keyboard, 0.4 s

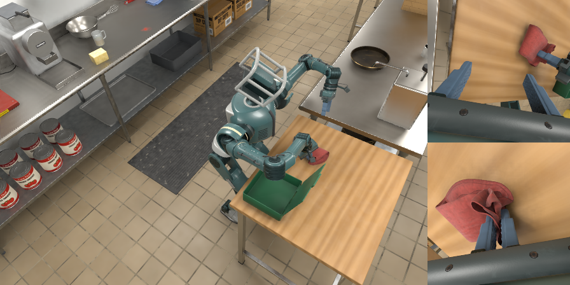R 425 1348 1002, 33 93 18, -83 38 -41, 9. L 534 1218 1211, -10 89 -44, -52 -43 -74, 80. Base. Camera 1368, -5 76 64, 100 7 0

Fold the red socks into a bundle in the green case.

R> d8 r59 w2 x5
